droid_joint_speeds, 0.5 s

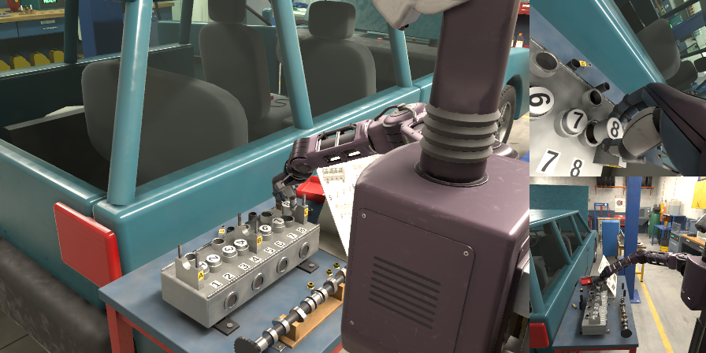R joints 81 55 -111 62 58 -38 44, 589 -459 957, -6 -23 -97, 97 -26 0, 23, tips 12 20 104, 20 56 106, 5 55 105, -9 36 47, -18 35 43. Torso joints 777. Base. Camera -105 471 1559, 58 -70 -41, -76 -64 2

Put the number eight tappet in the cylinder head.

[-0.09, -0.04, 0.02, -0.11, 0.05, 0.11, -0.03, 0.90, 0.000, 0.000, 0.000, 0.000, 0.000, 0.000, 0.000, 0.000, 0.000, 0.000, 0.000, 0.000, 0.000, 0.000, 0.000, 0.000, 0.000, 0.000, 0.000]
